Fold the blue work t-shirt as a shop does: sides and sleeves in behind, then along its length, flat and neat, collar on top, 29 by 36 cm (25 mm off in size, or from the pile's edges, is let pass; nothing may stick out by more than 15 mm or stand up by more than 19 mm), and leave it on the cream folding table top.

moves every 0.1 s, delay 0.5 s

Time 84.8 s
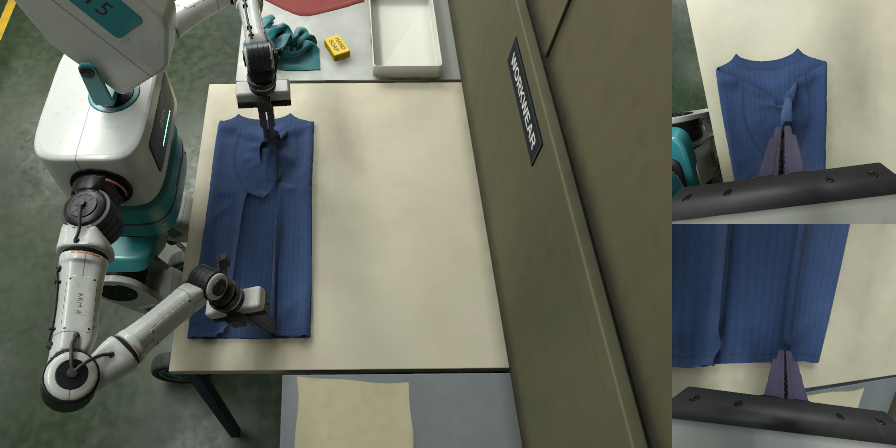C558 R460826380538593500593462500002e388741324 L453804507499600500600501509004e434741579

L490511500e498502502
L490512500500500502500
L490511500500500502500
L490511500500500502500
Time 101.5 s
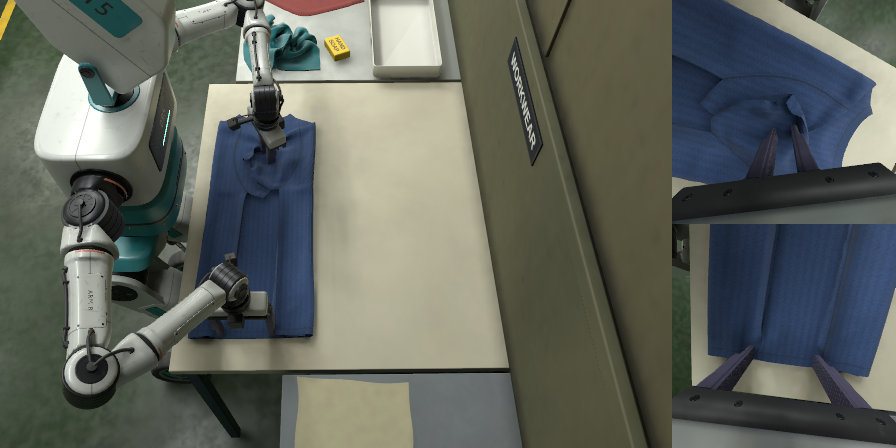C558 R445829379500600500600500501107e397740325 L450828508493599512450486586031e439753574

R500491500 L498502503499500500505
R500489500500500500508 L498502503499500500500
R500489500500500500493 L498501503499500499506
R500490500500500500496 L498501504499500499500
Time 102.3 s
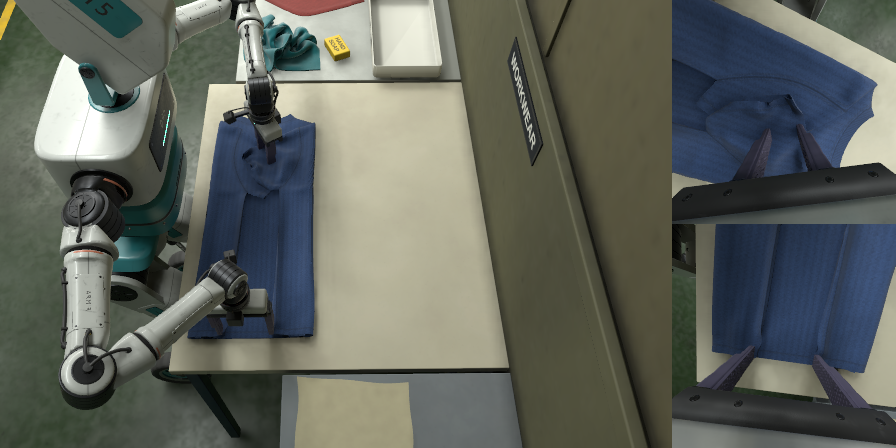C558 R445825379500600500600500501107e396740325 L449828510496600507450492586052e433752579

R503490501500500500471 L498502503500500500505
R503490501 L498501503500500500500
R504490502500500500473 L498501503500500500505
R504490503 L498501504
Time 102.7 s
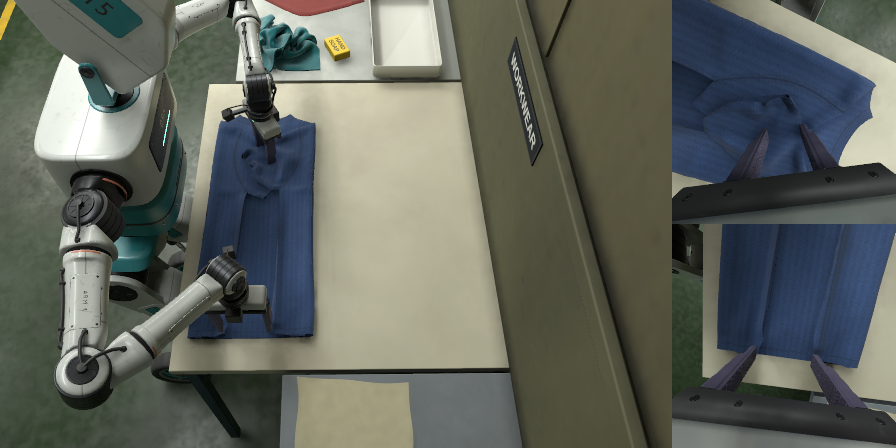C558 R445820379500600500600500501100e395739325 L448828512497600505450494586063e431752581

R505490503500500501490 L498501503500500500506
R505489503e506493502 L498501503
R504490503 L498502503500500500500
R503494502
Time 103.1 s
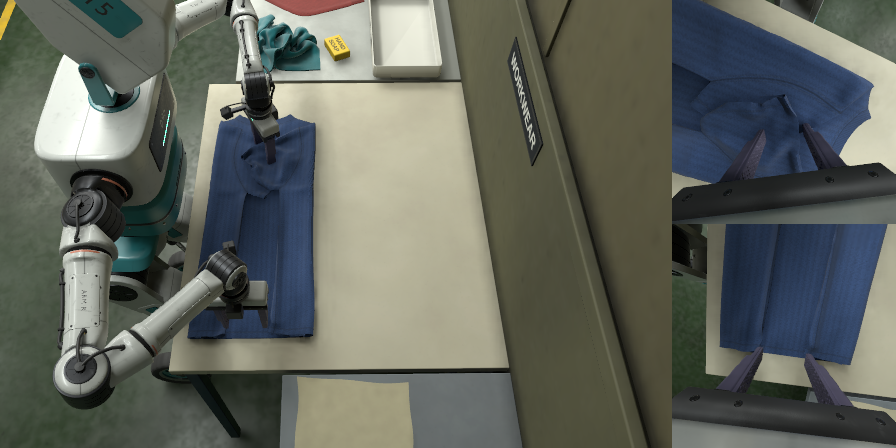C558 R447816380501600500600499501062e396738325 L448828513498600504450495586073e429752582

L499501501500500500500
hold
hold
hold
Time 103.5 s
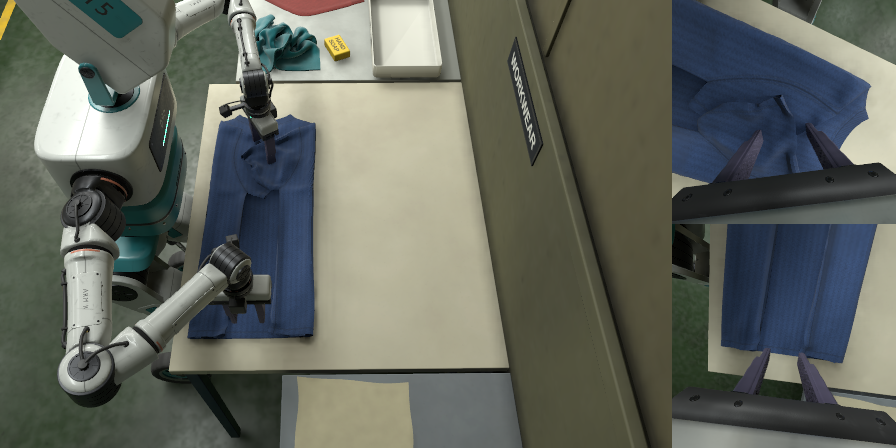C558 R449811381500600500600500501051e399736326 L447828514498600504450496586079e428752584

L500498500
L500494500500500500500
L501491500
L501489500
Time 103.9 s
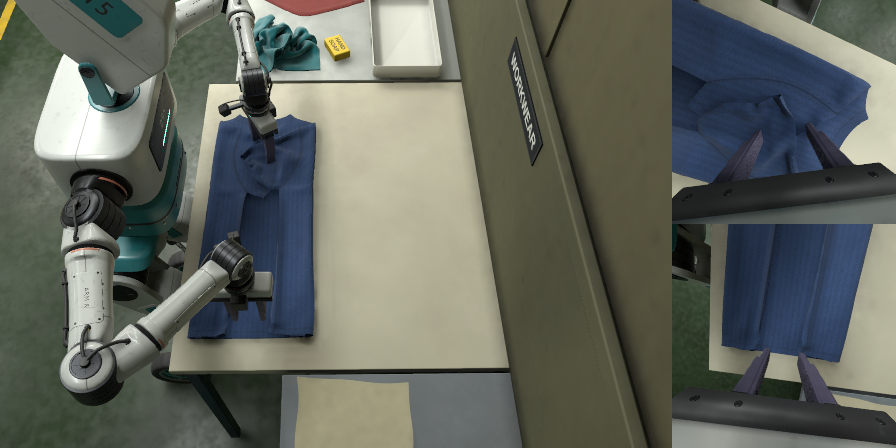C558 R449810381500600500600500501051e399736326 L447828514499600503450497586079e427751584

L501487500499500499500
L500486500499501499495
L500485500
L499485500499502500489
L497485502499503500500
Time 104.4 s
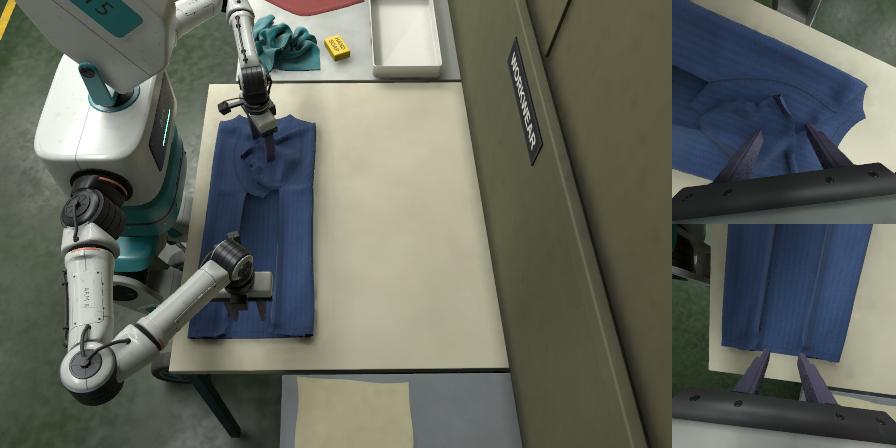C558 R449810381500600500600500501051e399736326 L447826514499600503449497586079e427750584

L496484503499504500495
L495485503500503500500
L495487503500503500497
L495489503500503500500
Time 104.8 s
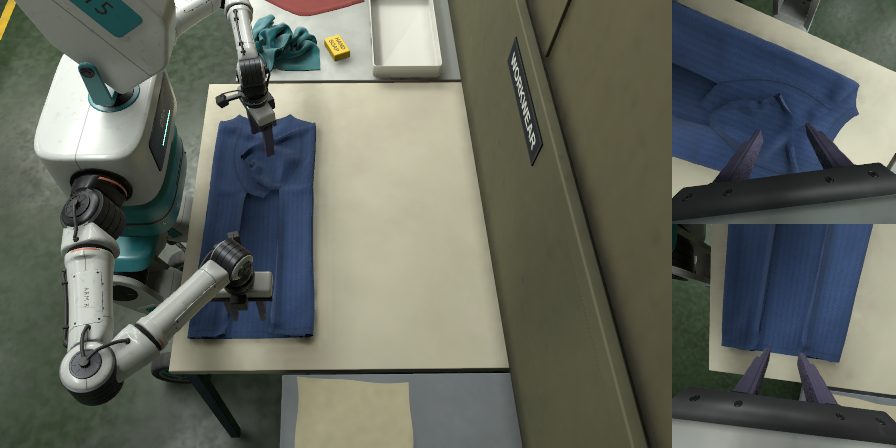C558 R449810381500600500600500501051e399736326 L447819514500600502451498587070e426747586

L495490503500502500500
L497494501
hold
hold
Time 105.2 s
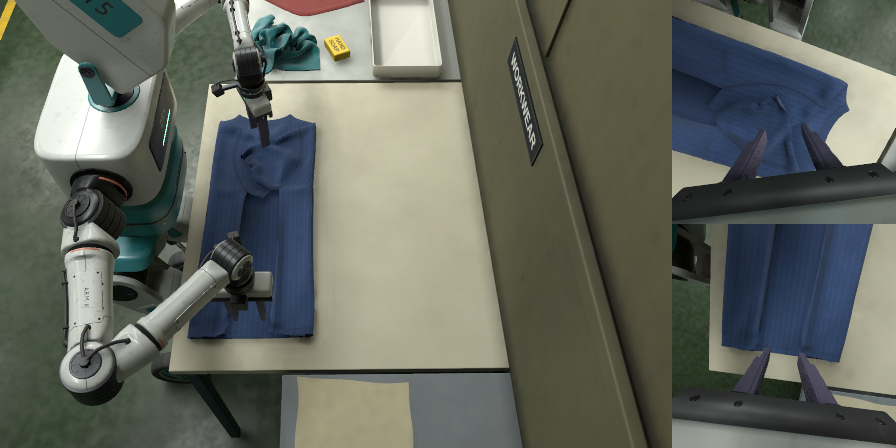C558 R449810381500600500600500501051e399736326 L445813515500600501455500589060e424745587

hold
B499500502
B498500508
B497500516
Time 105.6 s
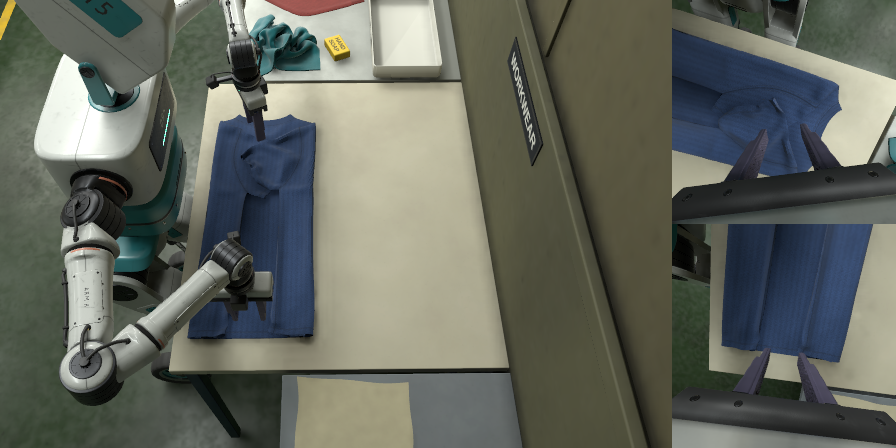C558 R449810381500600500600500501051e399736326 L444809516500600500457500590060e423744588

B495500525
B493500533
L499500501 B491500541
B490499549
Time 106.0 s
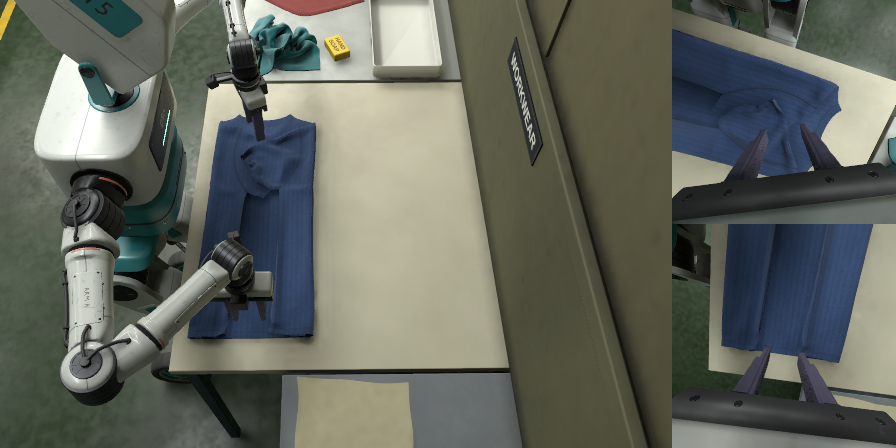C558 R450810382500600500600500502051e400736326 L443809517500600500456500590060e421744589

R501500501 B489499556
B488499562
B487499567
B486499571
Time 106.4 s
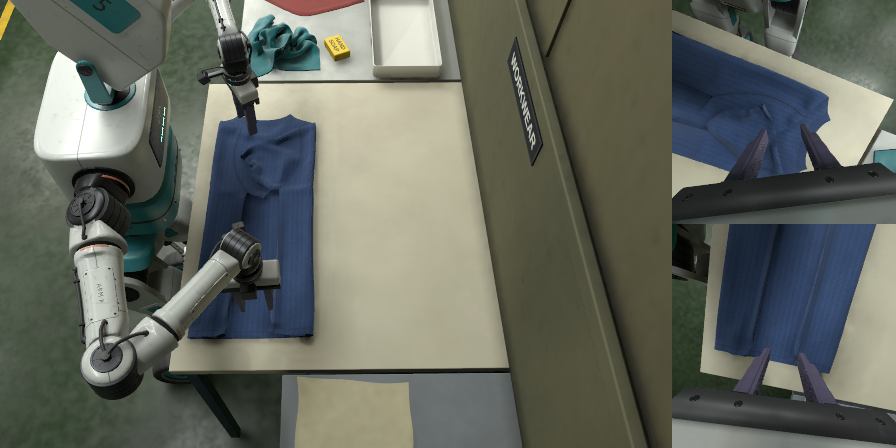C558 R454810390500600500599500511051e410736330 L434809524500600500448500585060e406744593

B485499575
B484499578
B484499581
B484499582
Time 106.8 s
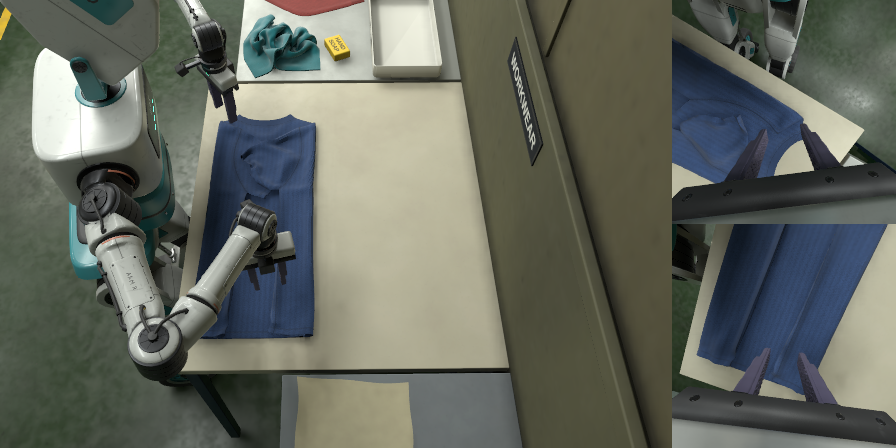C558 R461810407500600500596500529051e429736339 L416809534500600500433500574060e375744597

B484499582
B484499581
B484499579
B484499576
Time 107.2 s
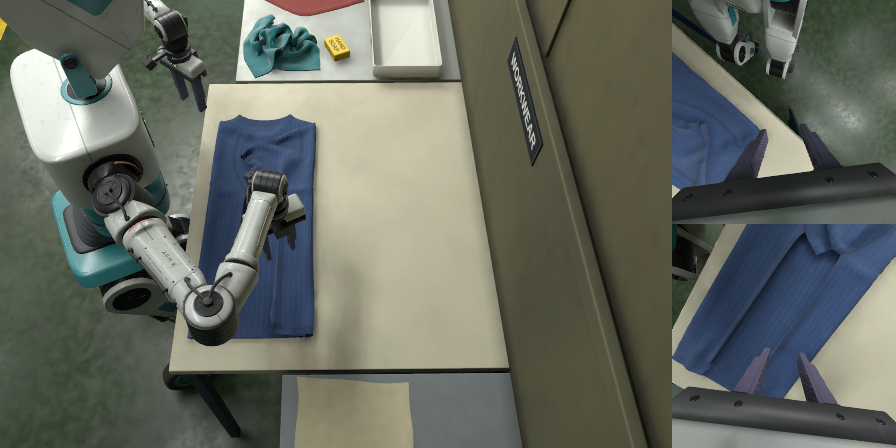C558 R464810429500600500586500551051e449736356 L391809542500600500417500556060e337744594

B485499573
B487499569
B488499564
B488499558
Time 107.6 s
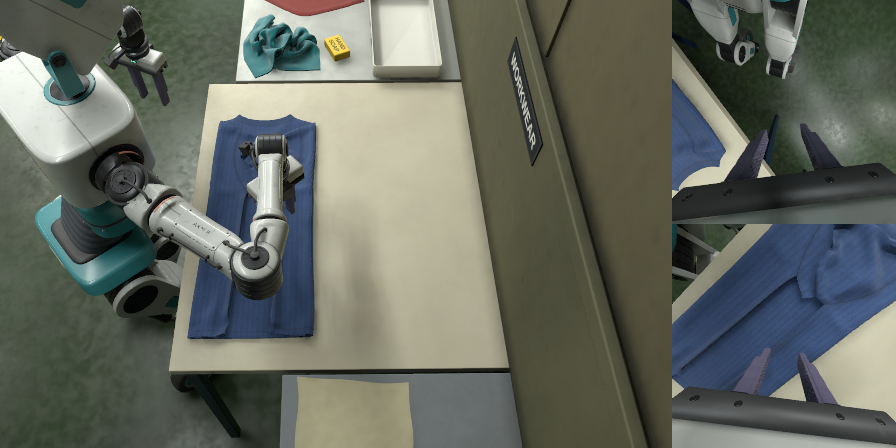C558 R463810452500600499571501571051e466736378 L364809544500600500406500535060e298744581

B489499551
B491500544
B493500537
R500500500 B495500529
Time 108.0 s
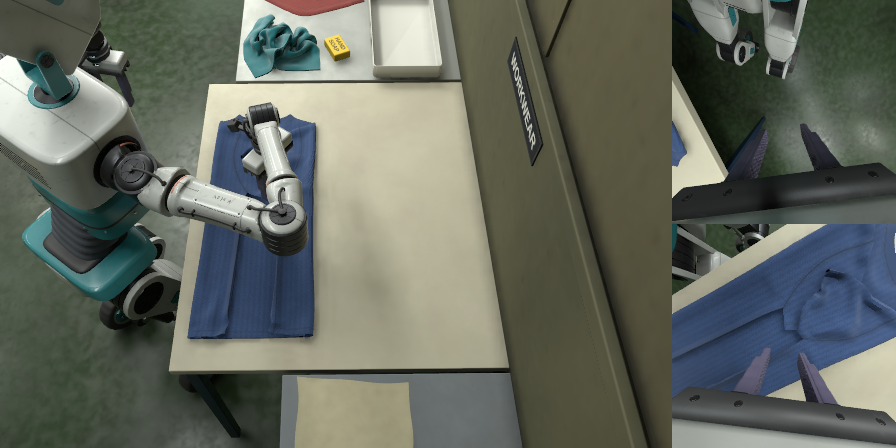C558 R457810472500600499554501584051e476736400 L341809541500600500401500514060e269744563

B496500520
R501500499 L501500500 B498500511
B496500504
B486500504
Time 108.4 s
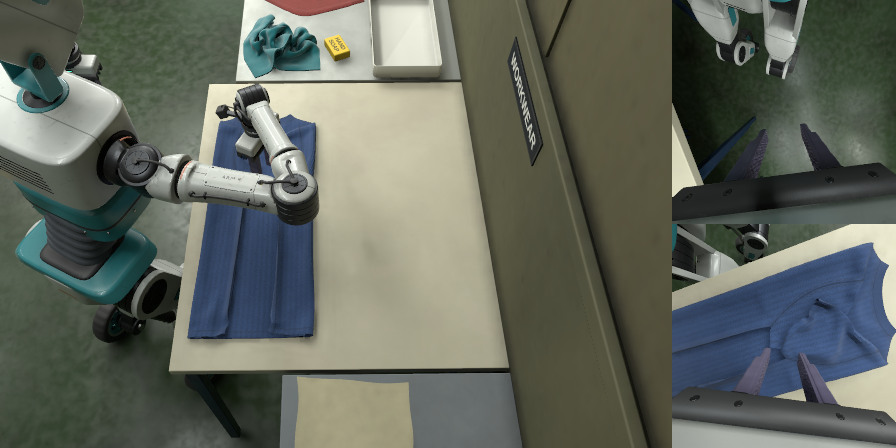C558 R450810483500600499542500591051e479736414 L326809536500600500400500500060e252744547

B471500508
B461500511
B462500511
B473499508
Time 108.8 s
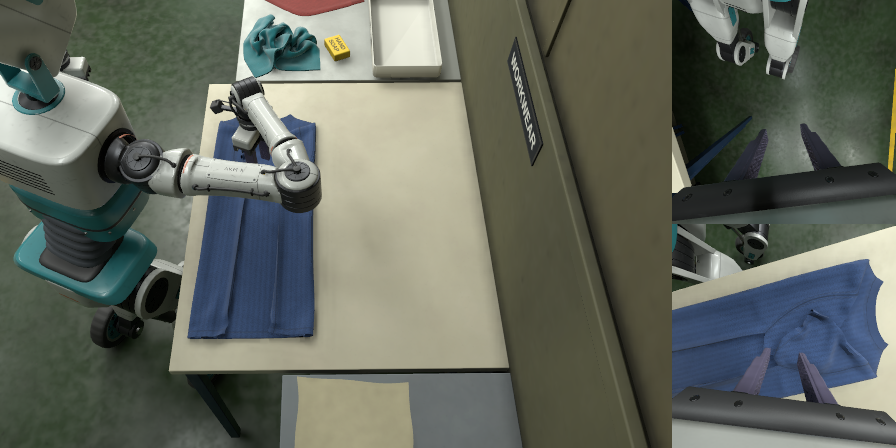C558 R448810486500600500539500592051e480736418 L322809534500600500400500496060e247744542

B489499501
B500500487
B503500471
R500500499 L501500500 B501500462
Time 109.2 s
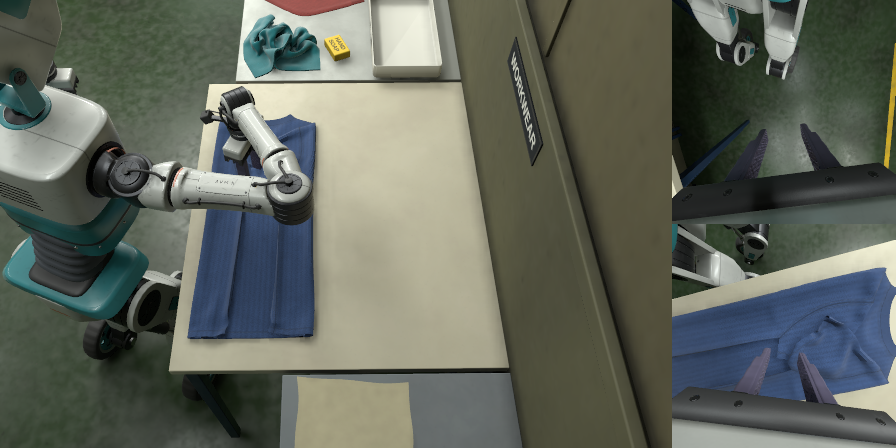C558 R441810475500600500536500593051e475736409 L314809519500600501400500493060e239744526

L501499499 B500500466
B500500481
R500500502
hold
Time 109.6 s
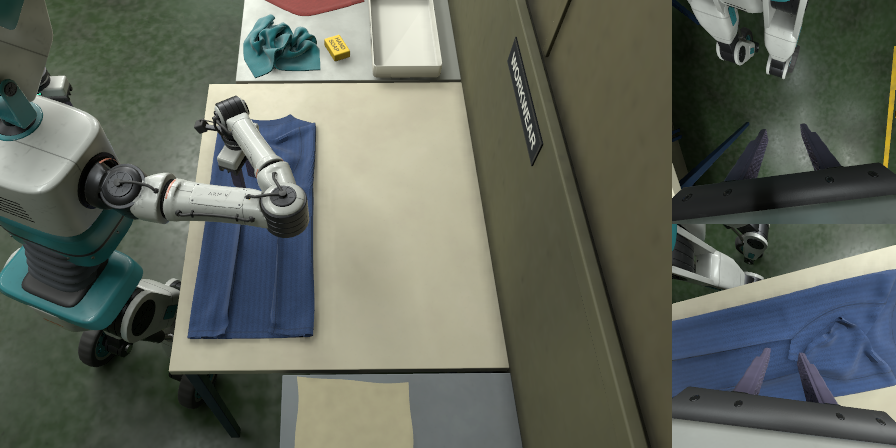C558 R442810470500600500539500592051e473736401 L316809518500600500400500497060e242744527

hold
hold
hold
R501499504500503500500 L505500501500502500500
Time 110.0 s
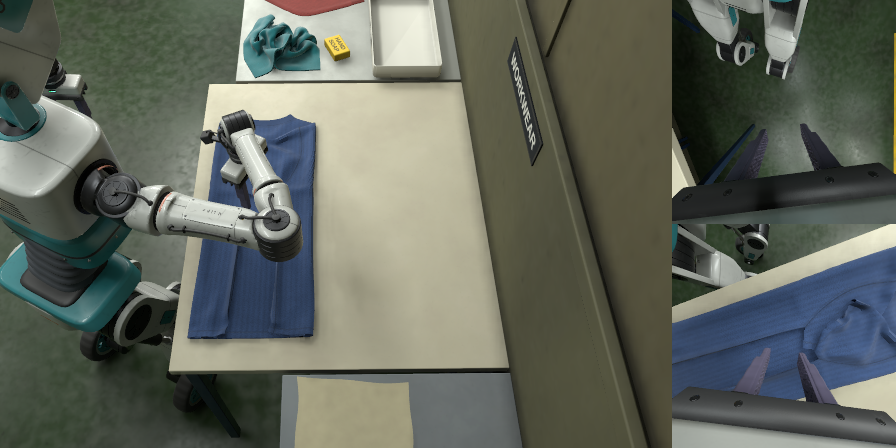C558 R445810462500600500545500589051e471736392 L323809519500600500400500503060e249744534

R502499508500507500500 L510499502500504500500
R503499510501509499500 L514499504500505499500
R503499510501509499500 L515499504500505499497
R504498511501510499500 L515499504501506499500
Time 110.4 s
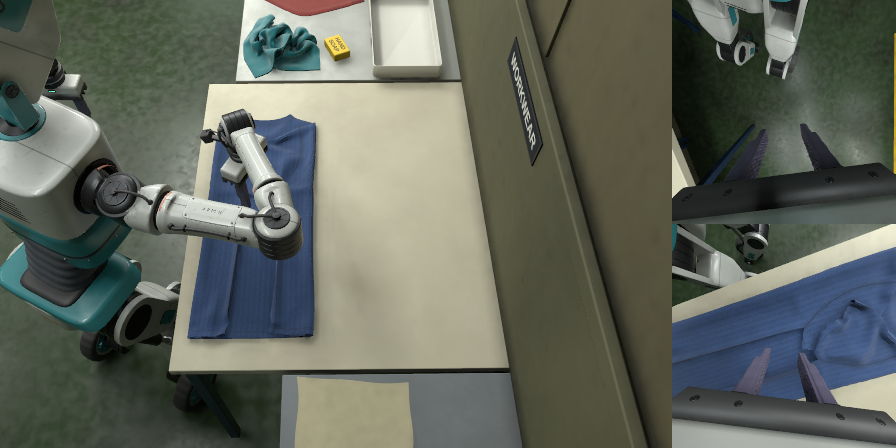C558 R445810462500600500545500589051e471736392 L322809519500600500400500503060e249744533

R504498512500511500497 L516499504501506499500
R504499513500512500500 L517499504500507499500
R504499513501512499500 L518499504500507499500
R504498514501512499500 L519499504501507499500
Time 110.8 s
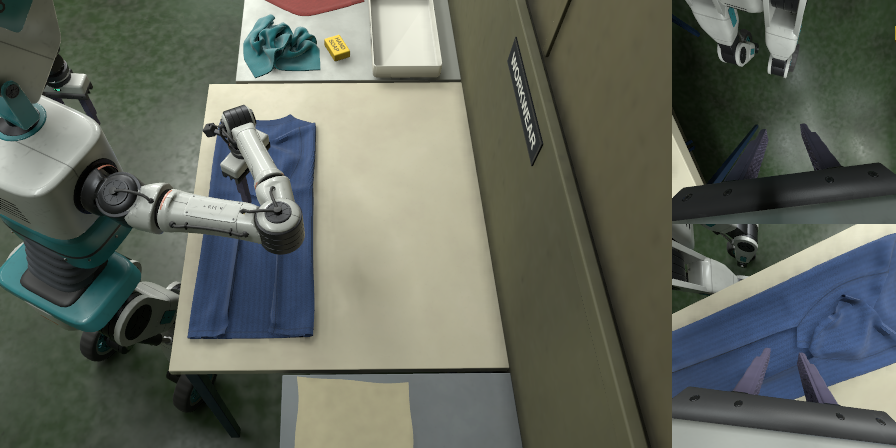C558 R446810466501600501555499583051e472735396 L328809520500600500401500510060e254744536

R504498514501513499500 L519499505501508499497
R505499515501514499500 L520500505500508499500
R505499516501515499500 L521500505500508498500
R505499516501515499500 L522499505501509498500
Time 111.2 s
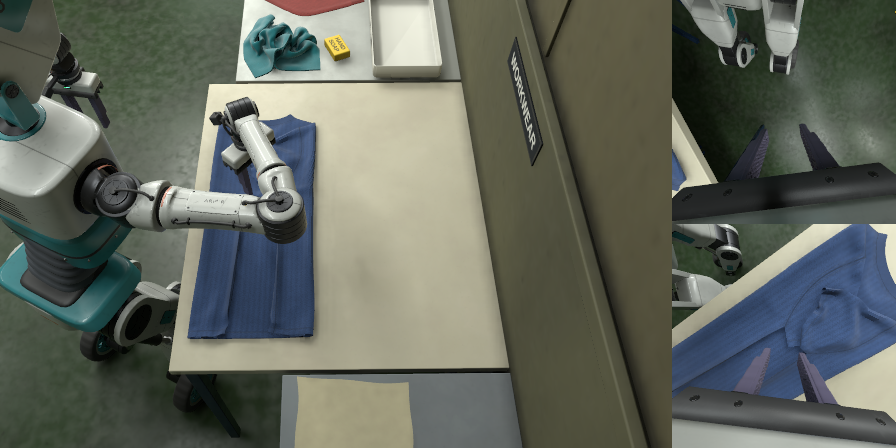C558 R448809472502600501569498572048e473734401 L335808522502600501402501520057e261744539

R505499516501515499500 L522499506501509498500
R505499517502515499500e499494516 L522499506501509499500
R505499517502516499497 L523500506501509499496
R505499517501516498500 L523500506500509498500
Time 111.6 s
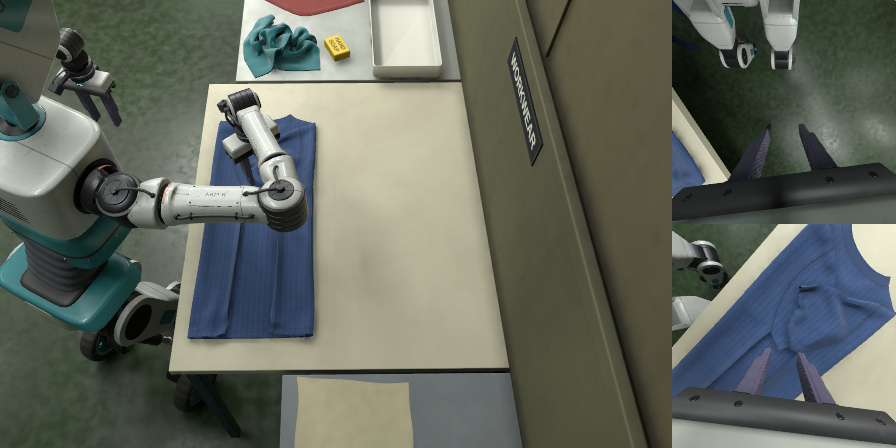C558 R450808478503600501583497556048e473733407 L344808524503600501405503532054e269745542

R505499517501516498500 L523500506500509498495
R506499518501517499500 L523499506501510498500
R506500518501517499500 L524499505501510499495
R506500518501517499500 L524499506501510499500e521496501
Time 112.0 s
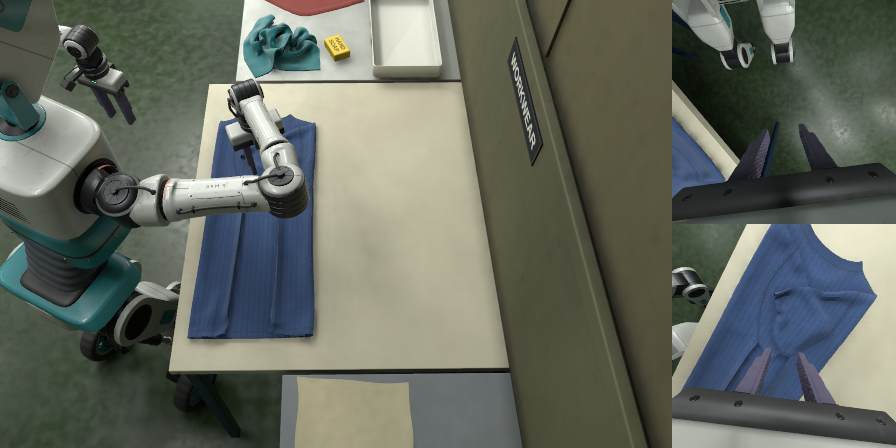C558 R452808486505600502594495535048e473731414 L354808527505600502411504545054e278745544

R506500518502517499500 L524500506501510498500
R506500518502518499500 L524500506501510498500
R506500518501518498497 L524500506501510498497
R505500518501518498500 L524500506500510498500
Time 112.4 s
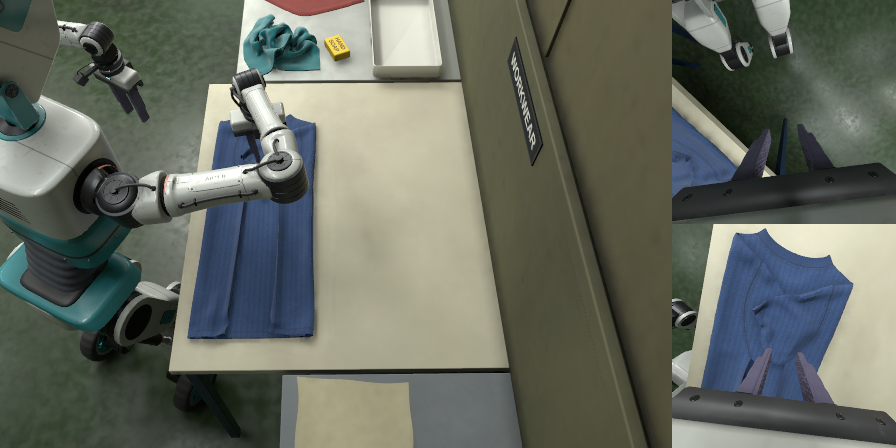C558 R454808493507600501599493510045e473730422 L364808529507600501418505558048e286745544

R505500518502517498500 L523500506500510498500
R506500518502517498500e495496515 L523500505501510498500
R506500518502517498500 L524501505501510498500
R506501518502516498500 L523502506501510498500
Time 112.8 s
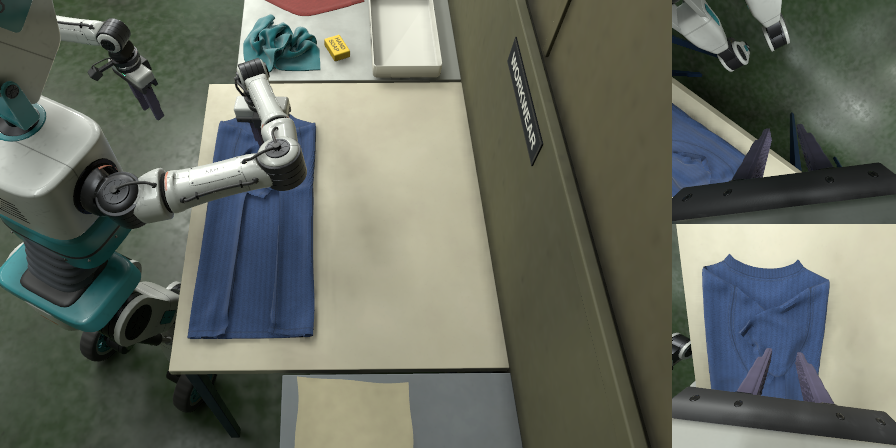C558 R457808501509600500598491483045e471730429 L374808532509600501428506569045e294745544

R505503517502516498500 L522503506501509498497
R505504517502516498500 L522504506501509498497
R506505517502516498500 L522505505501509498500
R506506516502516498500 L522505505501509497500
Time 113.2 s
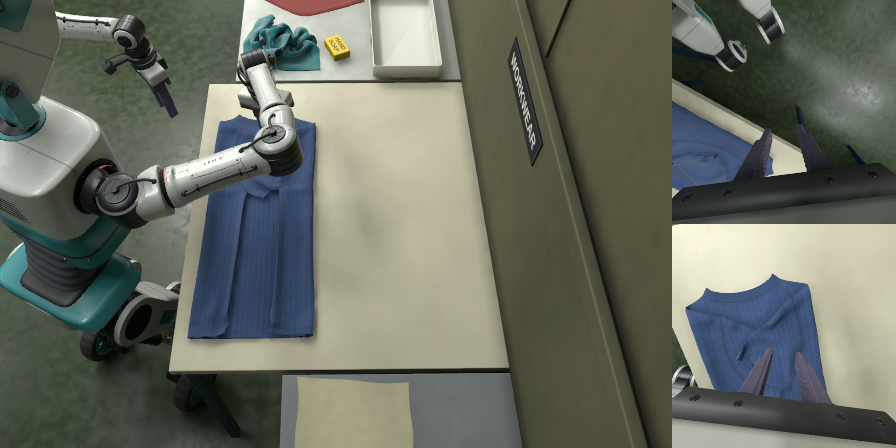C558 R460808509512599500590489457042e469729437 L385808534511599499440507580045e303745543

R505506516503516498500 L521505506501509497500
R505506516503515498500 L520506506501509498500
R505506516502515498497 L520507505501509498500
R505507515502515498500 L520508505501508498500
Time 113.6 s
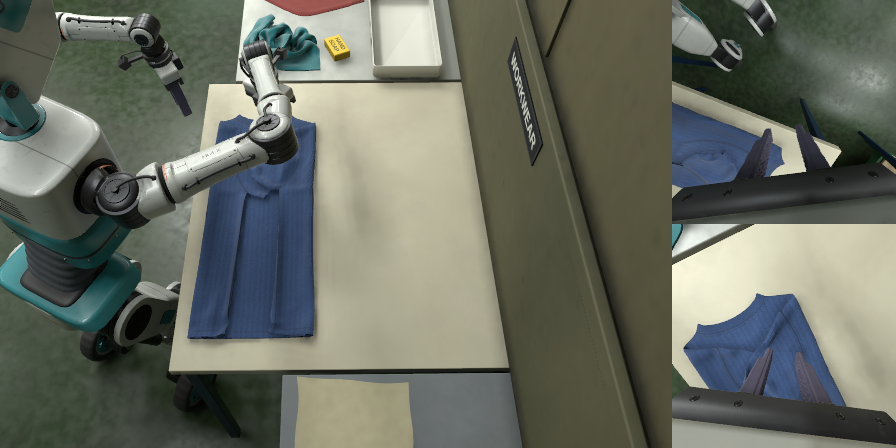C558 R462810517514599499576488436042e466730445 L394810536513599498452508587042e310746541

R505507515502514498500 L519508505501508498500
R505508514502514498500 L518507505501508498500
R504508513502514498500 L517507505501507498497
R504508513502513498500 L517508504501507498500
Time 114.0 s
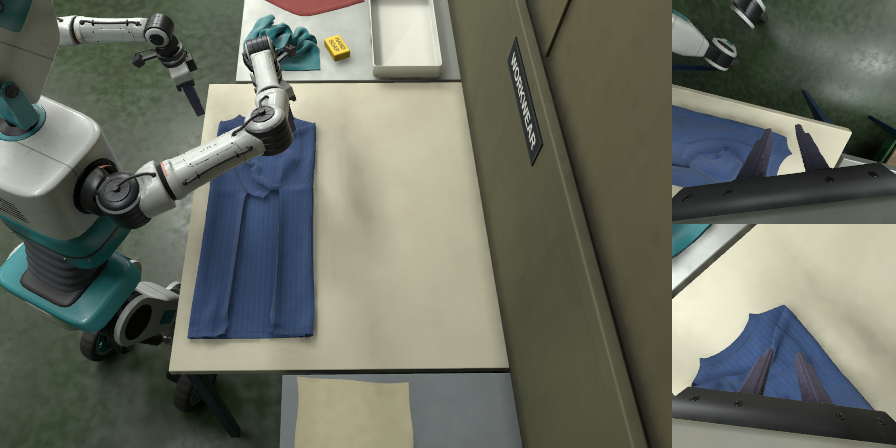C558 R464812523516599498559489420042e463732451 L403812539516599497465508593042e317748539

R504508513501512498500 L517508504501507498500
R504507512501512498500 L516507504501507498500
R504507511502512498500 L514507504501507498500
R504507511502511498500 L513507503501506498500
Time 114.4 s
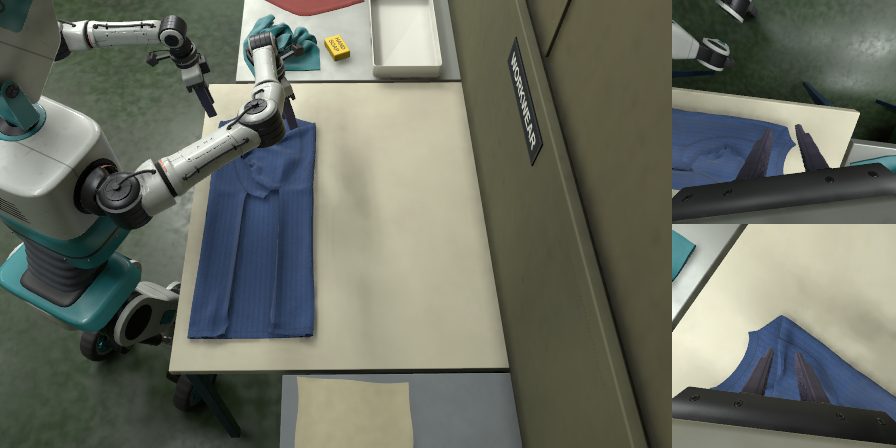C558 R466816530519598497540490409039e458734458 L411816541518598496477508597042e324750535

R504507511502510498500 L513507503501506499500
R503507510501509499500 L513506504501506499500
R503506509501509499500 L512506503501505499500
R502506508501508499500 L511505503501504498500
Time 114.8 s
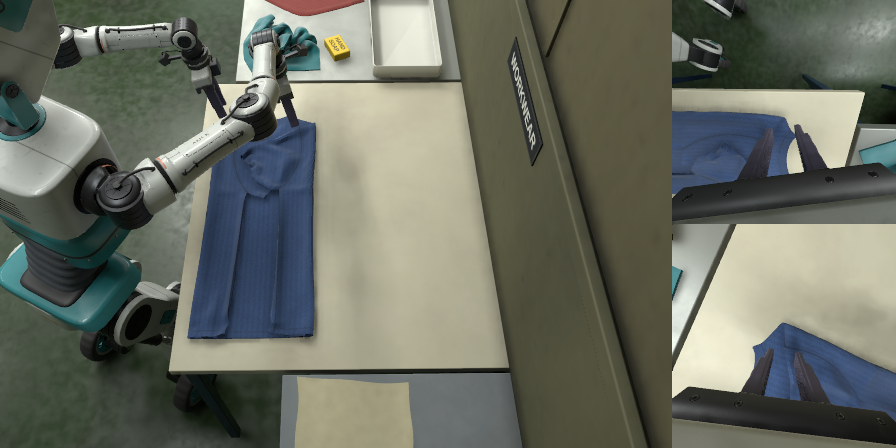C558 R468819535520598495522491403039e453737465 L418819542520598494488508599039e331751531

R502505507501507499500 L509505502501504499500
R502503504501504499500 L505503502
L502501500
hold
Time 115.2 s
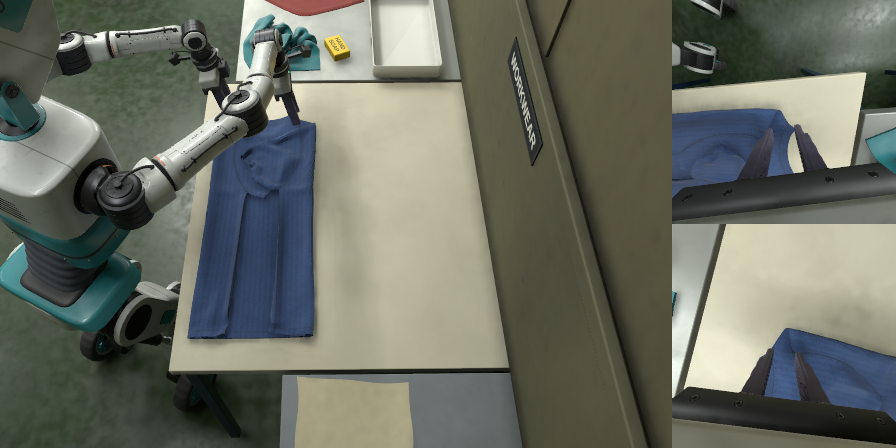C558 R470822539521598493507492401039e447741470 L424822544521598493497507600039e338752526

hold
hold
hold
R500501500 L500501500
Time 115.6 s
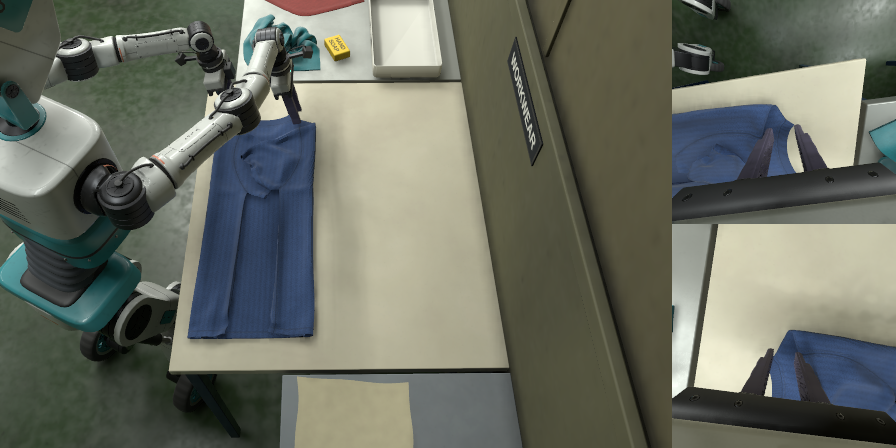C558 R470823541521597493500493400039e444743473 L426823544521597493500507600039e342752522

R501503501 L501503500500500499500
R501504501 L502505500
R501505501 L501505501
R502505501500500499500 L502505500
R502505501 L502505500
R502505501 L502505500
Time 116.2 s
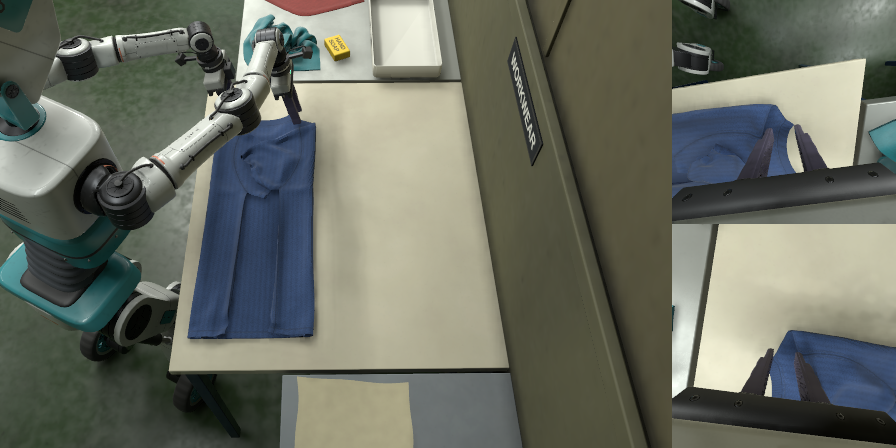C558 R470824541522597493500493400039e444743473 L426823544521597494500507600039e341752523

R502505500 L501505501
R501505500 L501504500
R501504501 L501503500
L501502500
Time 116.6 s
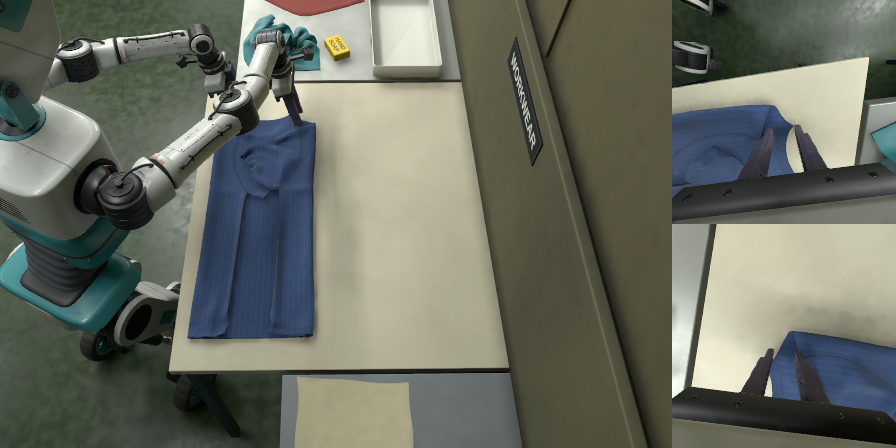C558 R471826541522597493500493400039e443745474 L427826544522597493500507600039e342753521

hold
hold
hold
R501501500 L500501501
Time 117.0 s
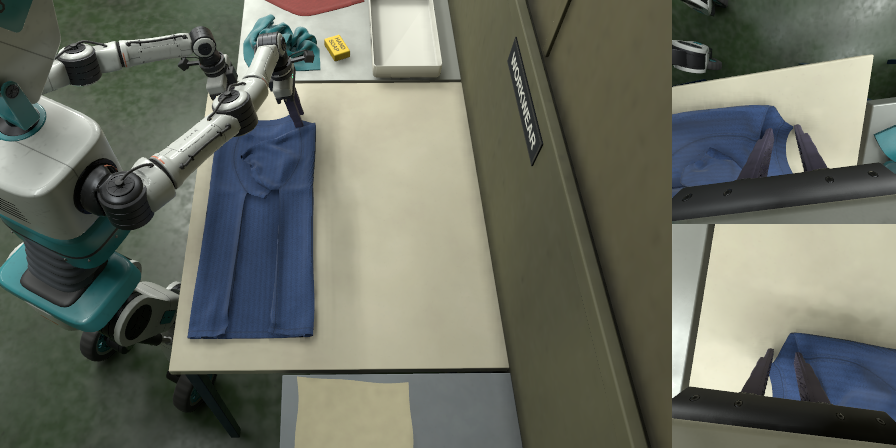C558 R472828541522597493500493400039e442746474 L427828545522597493500507600039e344754520

R501502499 L500502501
R500503499
R501503500 L501501499
R501503500
R501504500 L500502500
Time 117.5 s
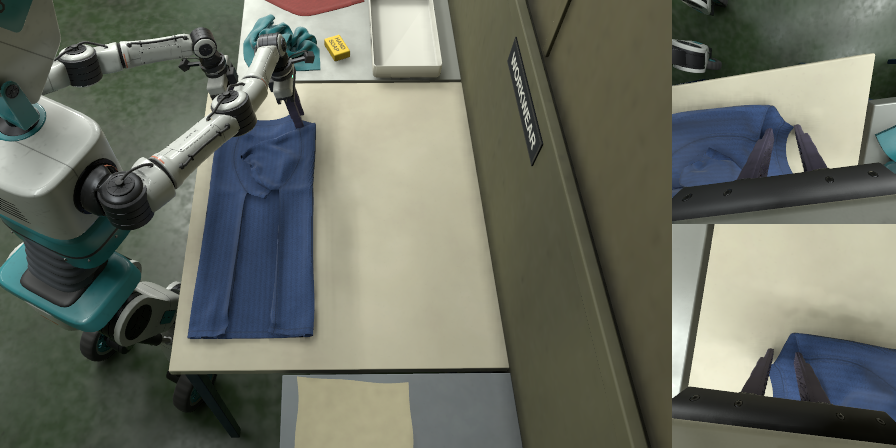C558 R472828542522597493500493400039e441746475 L427828545522597494500507600039e344754519

hold
L501502500
R500503500 L501502500500500500497
hold
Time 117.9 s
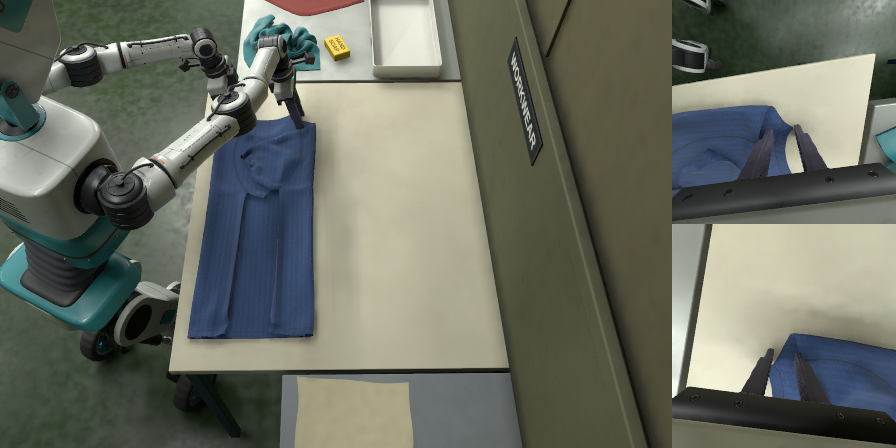C558 R472829541522597493500493400038e441747475 L428829545522597494500507600039e344754519

L500502501
R501504500 L501503501500500500496
L501503500
L501502500499500500503
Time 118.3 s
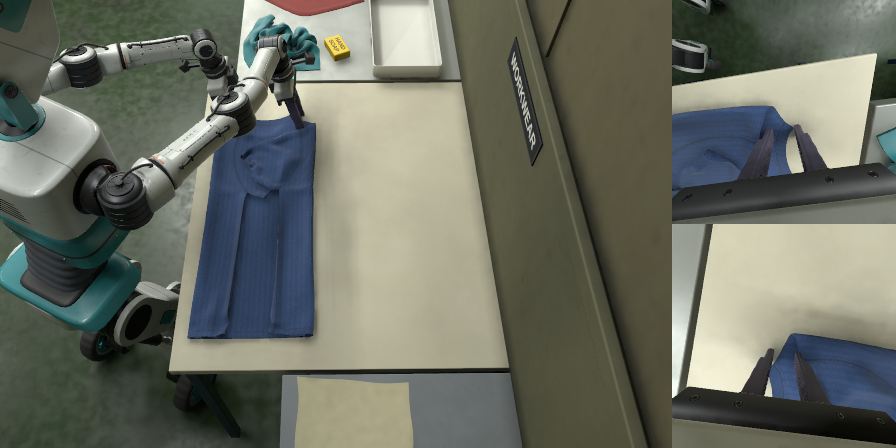C558 R472829542522597493500493400038e442747474 L428829544522597494500507600039e345754519

hold
hold
hold
L500503500
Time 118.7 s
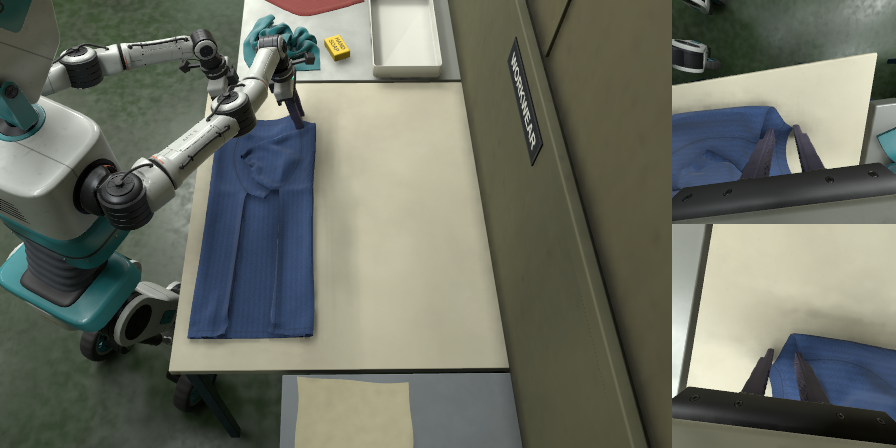C558 R472829541522597493500493400038e441747475 L428829545522597494500506600035e345754518

hold
hold
hold
hold
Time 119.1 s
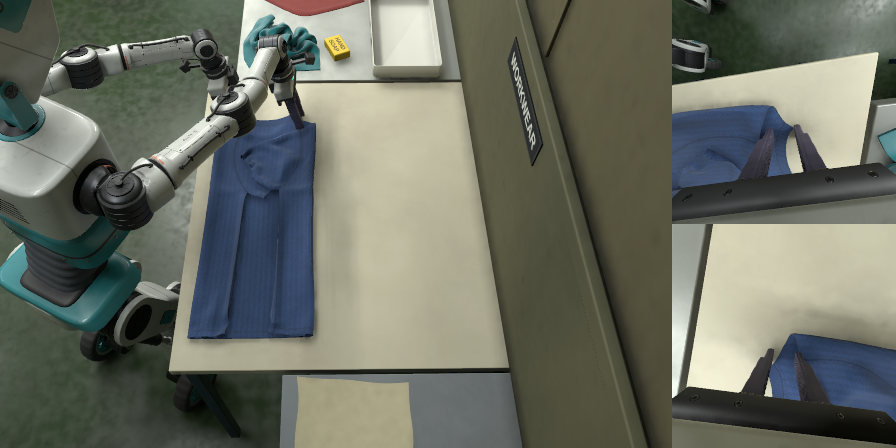C558 R472829542522597494500493400038e442747475 L428829545522597493500507600037e345754518

hold
L501504500
R501504500500500500496 L501504500500500500494
R501504499
R501505498499501500492 L500504498499500500490
L500504497499500500490
R501504496499500500493 L500503496499500500495
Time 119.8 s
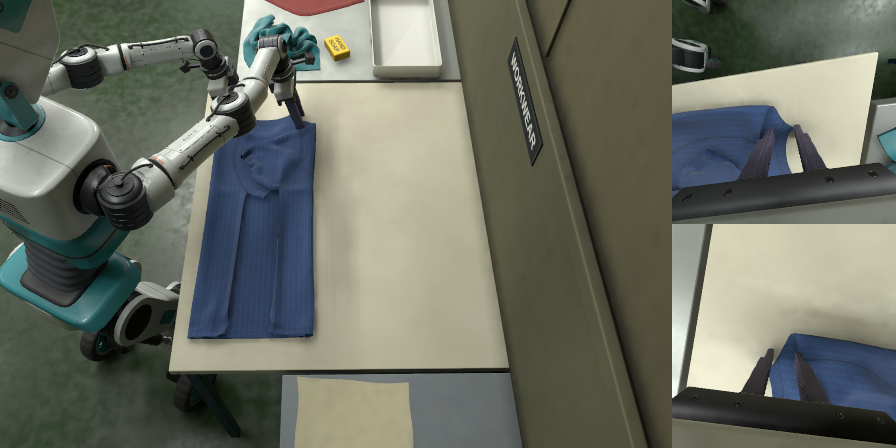C558 R472829541522597493500493400038e442747475 L428829545522597493500507600037e345754518

R501504495 L501504496
R501505495499500500493 L501504496499501500496
R501505495
R501504496499500500497 L500503497499500500494
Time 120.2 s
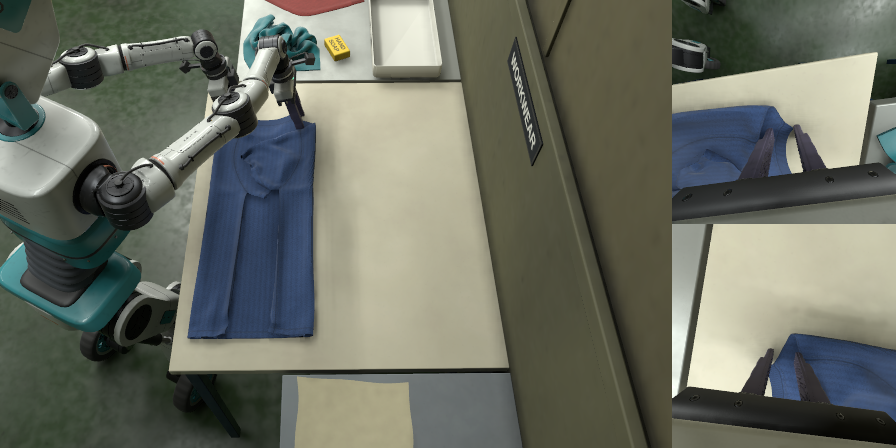C558 R472829542522597494500494400031e442747474 L428829545522597494500506600028e345755519

L500504496
R500504497500500500495 L500504497500500500496
R500505496 L499504497
R501505497500500500497 L499504498500500501495
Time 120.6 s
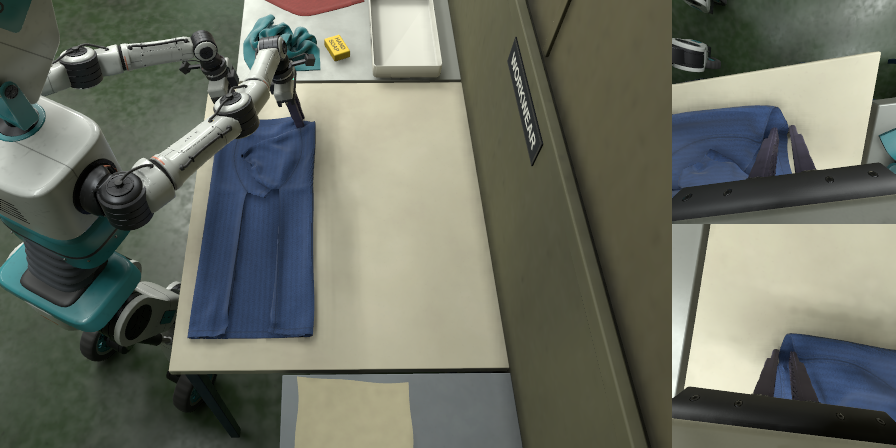C558 R472829540522597494500493400019e444746473 L428829543523597494501507600021e344755519

L500504497
R501505498 L500504497499500500495
R500505496 L500504497499500500500
R500505496 L499505497
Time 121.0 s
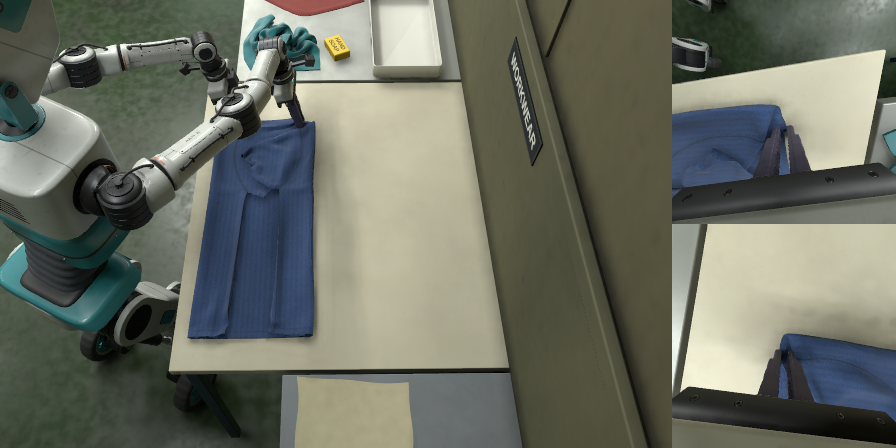C558 R472829539523597493500493400012e446745471 L428829542523597494501506600013e343755520

R501505497 L499504497
R501505498499500501495
hold
L500505500
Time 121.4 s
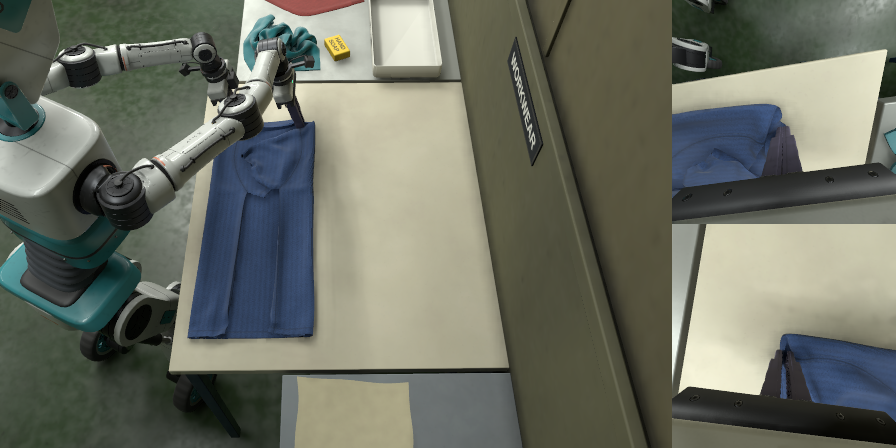C558 R472829538523597494500493400008e447745471 L428829541523597493500507600000e342755521

hold
L499504499
R500505500500500500500
hold
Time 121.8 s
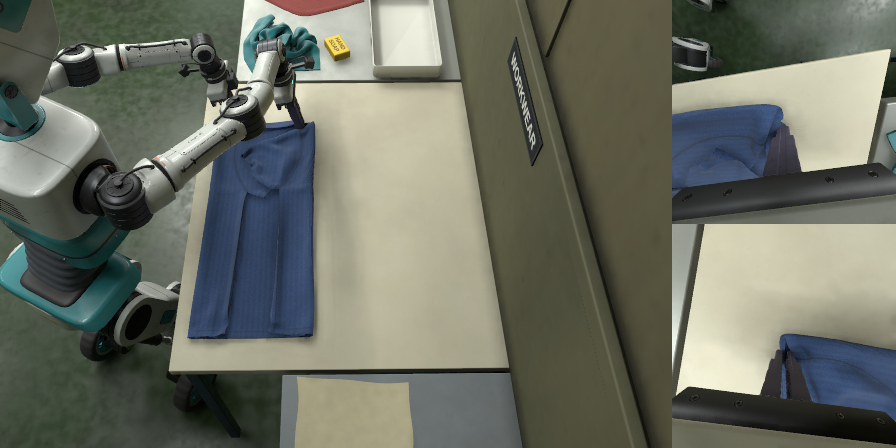C558 R472829538522597493500493400008e447745470 L428829541523597493500507600000e342756521

hold
hold
hold
L500500500500500501500
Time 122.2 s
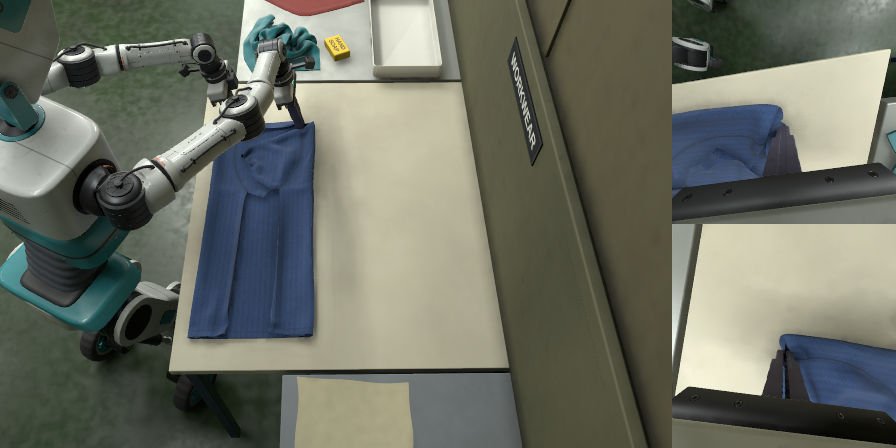C558 R472829538522597493500493400005e447745470 L428829540523597493500507600000e342756521

L499495500501500501500
L500492501
L500492501501500500508
L500494500
L500495501500499500515
L500496501
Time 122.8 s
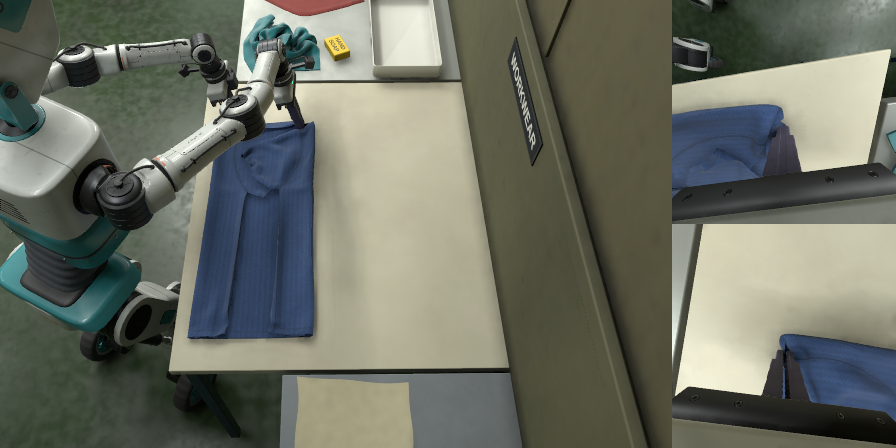C558 R472829538523597493500493400005e447745470 L428829540522597493500507600000e342755521

L500497501501500501514
L500497501
L500498501500500500510
L500498502
